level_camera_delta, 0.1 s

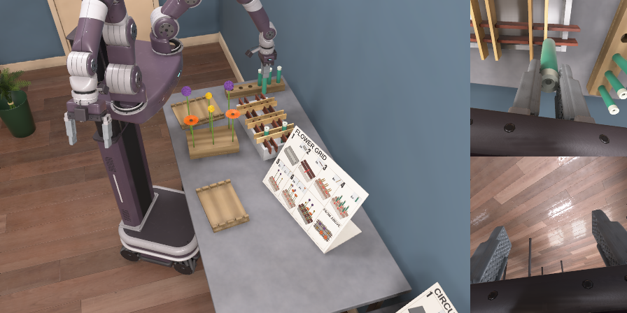R -418 867 889, -5 94 -35, 99 0 -12, 94. L 139 1186 1669, 0 100 1, -23 -1 97, 21. Base. Camera 1442, 0 72 69, 100 0 0

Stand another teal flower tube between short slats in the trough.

R500500500500500500500 L520505448499514500490 B500500500
